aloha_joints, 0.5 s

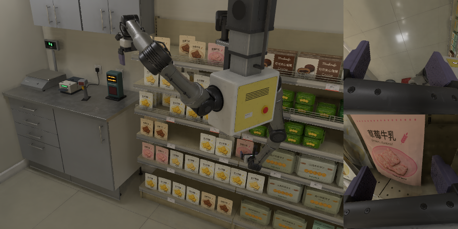R joints -3 25 -47 43 -90 -68 -21, 312 -445 64, 85 -52 -10, -53 -85 0, 94. L joints 16 135 6 103 139 -100 14, 309 442 906, 0 0 -100, 0 -100 0, 94. Torso joints 586. Base. Camera -1048 1117 1342, 75 -50 -43, -55 -83 -1
[0.276, 2.350, 0.109, 1.804, 2.418, -1.751, 0.246, 1.00, -0.050, 0.442, -0.815, 0.750, -1.567, -1.180, -0.371, 0.99, 0.586, 0.000, 0.000, 0.000]

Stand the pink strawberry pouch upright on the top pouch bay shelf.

[0.277, 2.350, 0.108, 1.804, 2.418, -1.752, 0.245, 1.00, 0.044, 0.424, -0.828, 0.618, -1.580, -1.125, -0.302, 0.99, 0.586, 0.000, 0.000, 0.000]
